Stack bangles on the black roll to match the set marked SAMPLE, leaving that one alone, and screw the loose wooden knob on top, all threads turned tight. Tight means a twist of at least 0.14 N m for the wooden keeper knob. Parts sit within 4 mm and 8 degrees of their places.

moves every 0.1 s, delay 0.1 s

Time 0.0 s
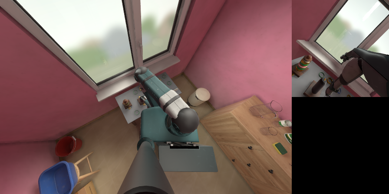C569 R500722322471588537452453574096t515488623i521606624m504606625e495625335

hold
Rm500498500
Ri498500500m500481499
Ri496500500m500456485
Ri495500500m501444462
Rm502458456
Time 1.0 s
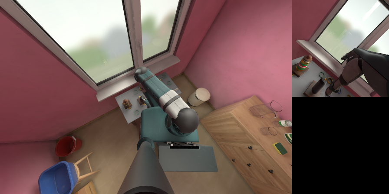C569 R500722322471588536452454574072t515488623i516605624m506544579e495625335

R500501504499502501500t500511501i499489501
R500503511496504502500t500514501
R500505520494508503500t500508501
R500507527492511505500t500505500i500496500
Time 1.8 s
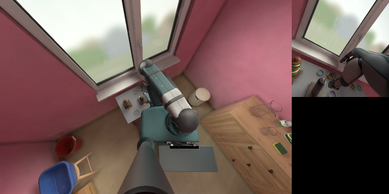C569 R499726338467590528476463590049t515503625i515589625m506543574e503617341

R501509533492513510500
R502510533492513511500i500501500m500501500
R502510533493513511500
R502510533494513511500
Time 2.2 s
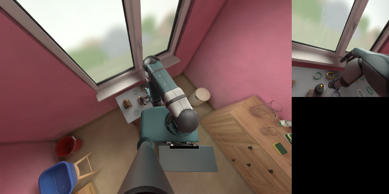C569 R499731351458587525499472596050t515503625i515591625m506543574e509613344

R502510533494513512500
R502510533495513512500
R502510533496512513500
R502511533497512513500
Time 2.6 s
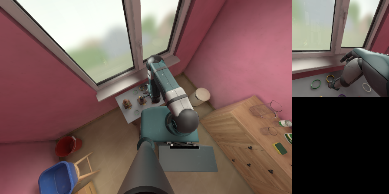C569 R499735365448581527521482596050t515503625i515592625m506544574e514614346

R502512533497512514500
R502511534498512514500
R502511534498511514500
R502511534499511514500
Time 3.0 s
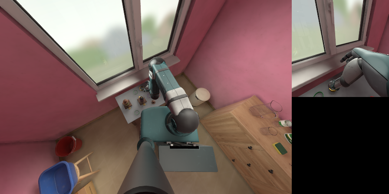C569 R498739378438572533538491592050t515503625i515592625m506544574e518619347

R502510528500509512500
R502508522500506509500
R502505513500504505500
R502502505
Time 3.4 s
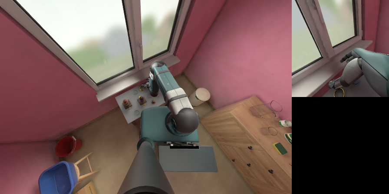C569 R498743391431560541551500586050t515503625i515592625m506544574e520626347

hold
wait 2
R501501500
R501506500e500507500
R500513500e500514500
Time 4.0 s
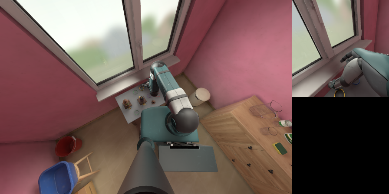C569 R498743392431559541551500586050t515503625i515592625m506544574e521627347

R500519500e500520500
R500523500e500524499
R500524500e500525499
R500522500e500523500
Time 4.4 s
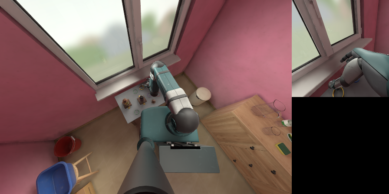C569 R499744392431559541551500586050t515503625i515592625m506544574e521629347

R500522500e500523500
R500522500e500522500
R500522500e500522500
R500521500e500522500
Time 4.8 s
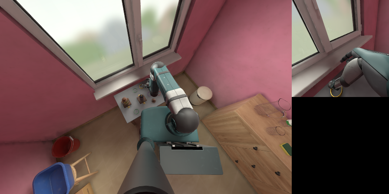C569 R498745392431559541551500586050t515503625i515592625m506544574e521628347

R501521500e500521500
R501521500e500521500
R500520500e500521500
R500519500e500519500
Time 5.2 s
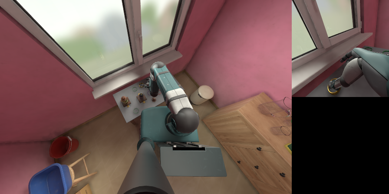C569 R499745392431559541552500586050t515503625i515592625m506544574e521629347

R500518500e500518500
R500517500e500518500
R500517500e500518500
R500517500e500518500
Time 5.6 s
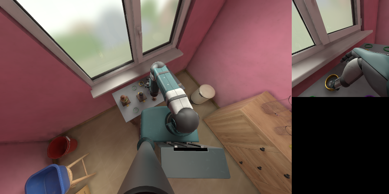C569 R498745392431559541551500586050t515503625i515592625m506544574e521629347

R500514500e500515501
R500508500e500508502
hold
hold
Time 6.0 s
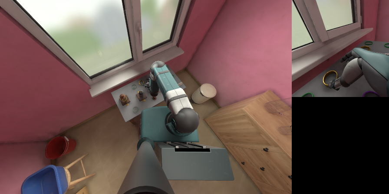C569 R498743392431559541551500586050t515503625i515592625m506544574e521627347

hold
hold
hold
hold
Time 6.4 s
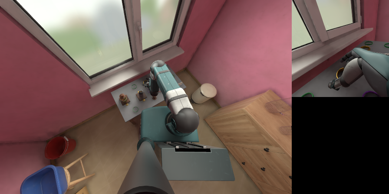C569 R498743392431559541551500586050t515503625i515592625m506544574e521626347

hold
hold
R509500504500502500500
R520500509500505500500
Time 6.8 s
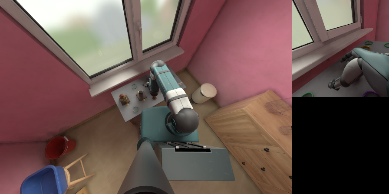C569 R498743392431559541551500586050t515503625i515592625m506544574e521626347

R531500514501508501500
R539500518501509501500
R544500521500510500500
R547500522500511500500
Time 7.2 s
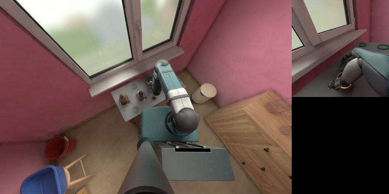C569 R510743397435558548560500580050t515503625i515592625m506544574e528627349

R548501522501511500500
R549501522501511500500
R548500522500510500500
R548500521500510500500
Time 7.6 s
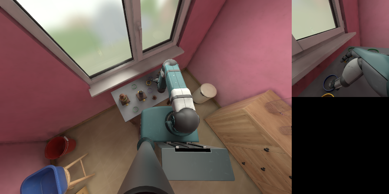C569 R527743406441558557570500572050t515503625i515592625m506544574e541627350

R545500520501509500500
R540500517500508500500
R530500513500506500500
R521500509500504500500
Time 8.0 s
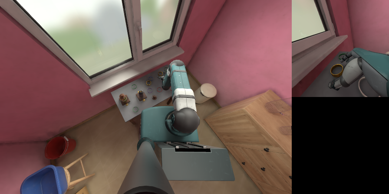C569 R547743415450557565579500561050t515503625i515592625m506544574e551628350

R514500505
R508499503500501500500
hold
R502500500
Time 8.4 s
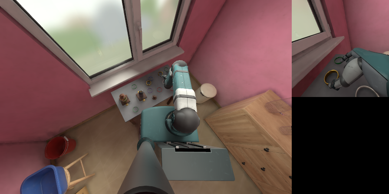C569 R554743418452557567582500558050t515503625i515592625m506544574e554629349

hold
R501500500
R500500500500500500500
R500500500
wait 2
R495506506500499500500
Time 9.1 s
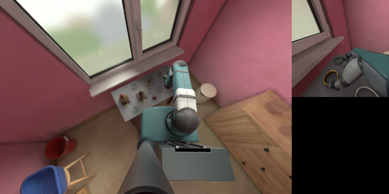C569 R554743418453557567582500558050t515503625i515592625m506544574e554629349

R490512511501498500500
R486518514500497500500
R486521514500497500500
R491521509
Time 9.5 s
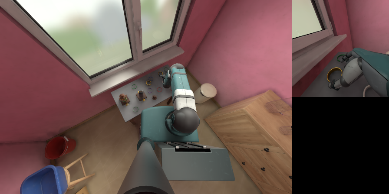C569 R550749423450557566580500560050t515503625i515592625m506544574e552635348

R496518504
R499511501
hold
hold
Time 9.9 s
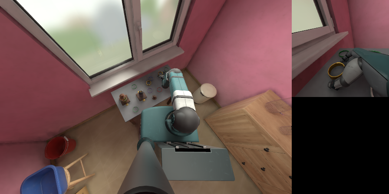C569 R548754425449556565579500561050t517502625i516592625m506544574e550643346

Rt498499500
Rt498505500i499494500
hold
Ri499494500
Rt498504500i499494500
Rt498504500i499494500
Rt498504500i499494500
Rt498504500
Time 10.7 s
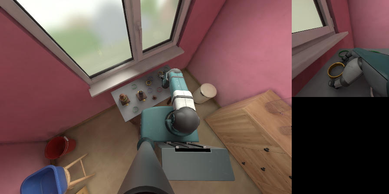C569 R548754425450556566579500561044t517507625i516586625m506544574e550643345

Rt498504500
hold
Rt498502500i499496500
Rt499508500i500489500m500500497
Rt499515499i500483499
Rt499516498i500483498m500500497
Rt499511499i500489499m500500497
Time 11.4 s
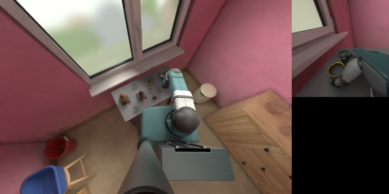C569 R548754425450556566579500561036t517511625i516581626m506544572e550643345

Rt499507499i500492499m500500497
Rt499505500i500494500m500500497
Rt498503500i499496500m500500497
R499501499t498504500i499495500m500500497
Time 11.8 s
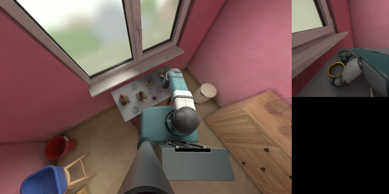C569 R548754425450556566579500561036t517512624i516581626m506544568e550644345

R499493499t498506500i499494500
R499483498t499507499i500493499m500500498
R495470493500499500500
R488464485500498500500i501493499
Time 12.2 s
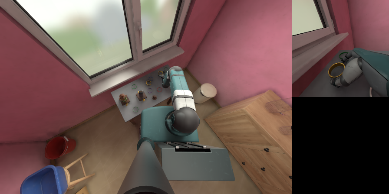C569 R548750424450557565579500561036t515511624i515580626m506544565e551639347

R480466476500496500500t501507500
R473471469500495500500
R470475465500494500500
R469476464500494500500
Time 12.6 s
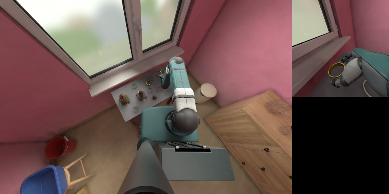C569 R539736413446557562576500565036t515511624i515580625m506544565e547623351

R469476463500494501500
R468476463500493501500
R467479462500492500500
R467482462500492500500
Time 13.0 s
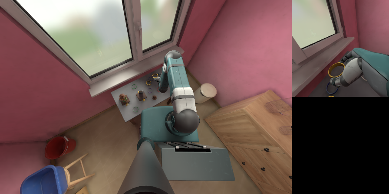C569 R527726398441557557570500572036t516511624i515580625m506544565e540612351

R468484463501492501500
R468487462501492501500
R468490462500491500500
R468493463500490500500
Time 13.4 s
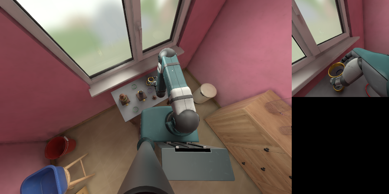C569 R515720382435557550561500579036t516511624i515580625m506544565e531607350

R469495463500490500500
R469497463500490501500t502507500i500493500
R469499464500490501500
R470501465500489500500
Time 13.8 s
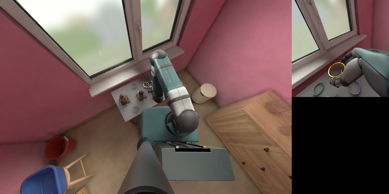C569 R502718366428557541549500587036t516511625i515580625m506544565e519607348

R473504467500489500500
R476508471500491501500
R484512481500494501500
R493515492
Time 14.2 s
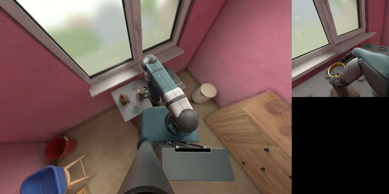C569 R491721353423557530537500593036t517511625i515580626m506544565e508612343

R498512499
R500508500
hold
hold
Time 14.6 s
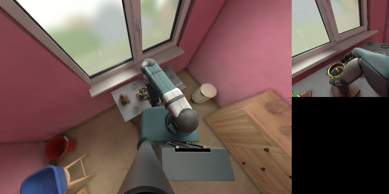C569 R490725352423556530536500593036t517511625i515580626m506544565e506617342

Rt500508499
hold
hold
R500506500
R501512500
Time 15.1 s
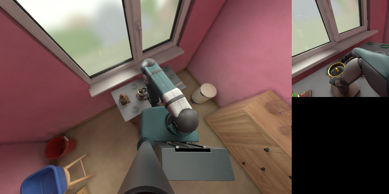C569 R490725353423557530536500593036t517511624i515580626m506544565e506617342

R501519500t499507500
R501523500
R500526500
R500527500
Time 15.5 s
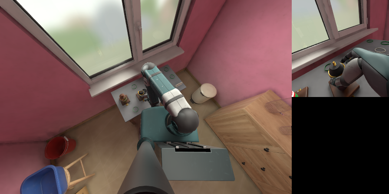C569 R491732352423556530536500593036t516511624i515580626m506544565e506625342

R501528500
R501528500
R501525500
R501520500
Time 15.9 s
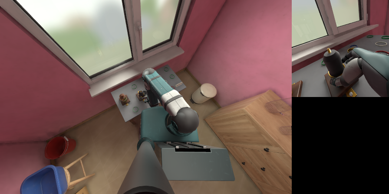C569 R490746352423556530536500593036t515511625i515580626m506544565e507635339

R501512500
hold
hold
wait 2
R503500499t500504500i500497500
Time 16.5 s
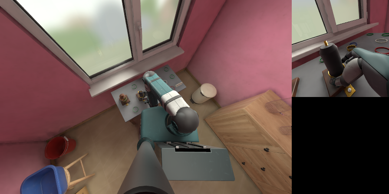C569 R491750353423556530536500593036t516511625i515580626m506544565e508640338

R506499498500501500500t499500500i499500500
R515496494500503500500t500498500i500502500
R523494489500505500500t500496500i500504500
R525492479500504499500t500493500i500509500m500500502
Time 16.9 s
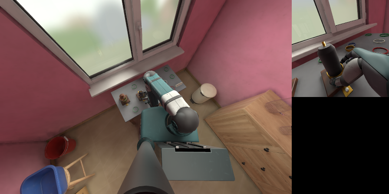C569 R492750352423557531537500593037t516511625i515580626m506544565e510641339

R519491470499501499500m500499505
R502492463499495498500m500500506
R485494460499488498500m500500506
R474495459500484498500m500500504
